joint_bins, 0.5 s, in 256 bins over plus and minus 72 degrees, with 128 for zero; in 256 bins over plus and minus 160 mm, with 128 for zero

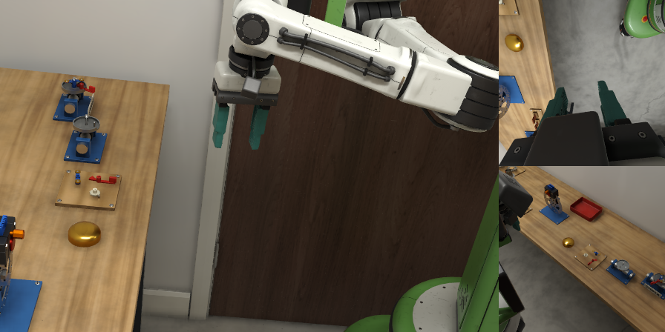R joints -123 97 74 117 -100 -99 71, 493 331 252, 4 6 -100, -92 -38 -6, 49. Torso joints 371. Camera 340 1433 936, 9 -83 -55, -97 -19 12

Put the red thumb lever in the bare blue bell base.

154 126 137 125 149 144 64 115 127
